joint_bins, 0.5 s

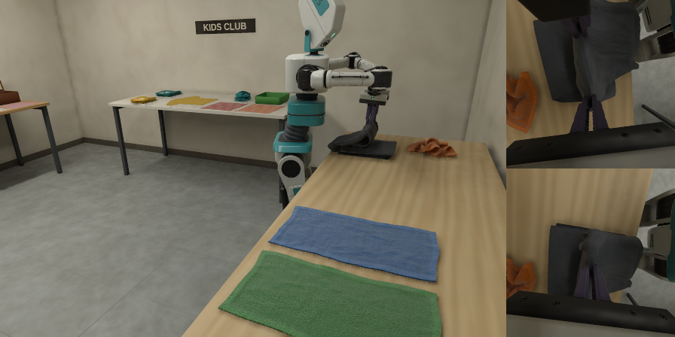R joints 91 13 -94 101 94 -85 14, 368 15 950, -7 2 -100, -96 26 7, 7. L joints 96 40 -100 110 -85 84 -36, 408 160 950, -7 1 -100, -96 26 7, 8. Torso joints 401. Base. Camera 94 -1894 1436, -17 92 -36, 98 17 -3

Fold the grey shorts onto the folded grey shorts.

130 128 126 139 128 131 138 9 128 132 128 141 126 127 137 13 129 141 128 128
